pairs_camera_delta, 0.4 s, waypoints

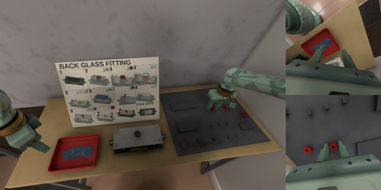R 367 65 651, -1 66 75, -99 8 -8, 31. L -347 162 415, 0 67 74, -79 -46 41, 56. Base. Head -7 49. Camera 547, 0 -66 -75

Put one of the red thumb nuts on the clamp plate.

R: position x=+0 y=+1 z=+2 grip=-31 | L: position x=+0 y=+0 z=+0
